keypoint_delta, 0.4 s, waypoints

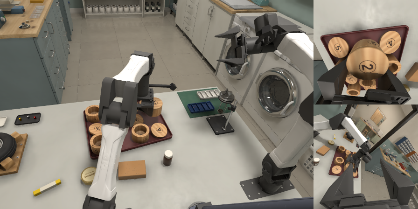R 225 286 607, -98 19 -1, -16 -78 60, 75. L 10 607 642, -2 100 2, 4 2 -100, 73. Camera 690, 4 67 74, 100 -6 0

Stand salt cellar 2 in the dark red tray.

R500500500 L500511504504498504503501489
